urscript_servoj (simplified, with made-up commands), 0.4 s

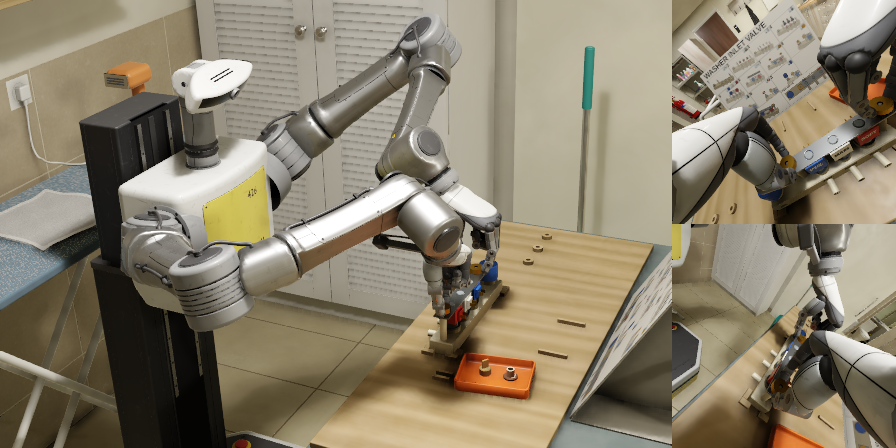R joints 92 61 -67 102 128 -67 -37, 597 -97 106, -1 3 -100, -11 99 3, 9, tips 15 32 134, 17 67 135, 7 48 71, -11 44 63. L joints 122 54 -105 127 71 -66 105, 597 57 107, 4 1 -100, -100 -3 -4, 9, tips 15 -32 134, 17 -67 136, 7 -48 72, -11 -44 63. Torso joints 534. Base. Camera 1183 -1477 954, -45 79 -42, 88 47 -6
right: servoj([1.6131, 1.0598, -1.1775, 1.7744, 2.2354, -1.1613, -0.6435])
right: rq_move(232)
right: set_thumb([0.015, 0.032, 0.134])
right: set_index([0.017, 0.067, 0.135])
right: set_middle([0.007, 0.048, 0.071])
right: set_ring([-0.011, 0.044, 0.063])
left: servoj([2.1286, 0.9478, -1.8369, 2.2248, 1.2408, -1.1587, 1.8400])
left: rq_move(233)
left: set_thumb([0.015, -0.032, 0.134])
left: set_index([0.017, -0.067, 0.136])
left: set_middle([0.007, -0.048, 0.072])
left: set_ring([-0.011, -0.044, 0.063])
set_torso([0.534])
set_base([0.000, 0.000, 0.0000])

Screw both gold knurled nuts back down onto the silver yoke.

right: servoj([1.7531, 1.2067, -1.4414, 2.1121, 1.6909, -0.7977, 0.3385])
right: rq_move(255)
right: set_thumb([0.016, 0.047, 0.130])
right: set_index([0.018, 0.055, 0.131])
right: set_middle([0.007, 0.049, 0.067])
right: set_ring([-0.011, 0.045, 0.061])
left: servoj([2.0464, 1.0976, -1.8133, 2.1859, 1.3426, -0.7111, 1.0472])
left: rq_move(255)
left: set_thumb([0.016, -0.046, 0.130])
left: set_index([0.019, -0.053, 0.131])
left: set_middle([0.006, -0.049, 0.067])
left: set_ring([-0.011, -0.046, 0.060])
set_base([0.000, 0.000, 0.0001])
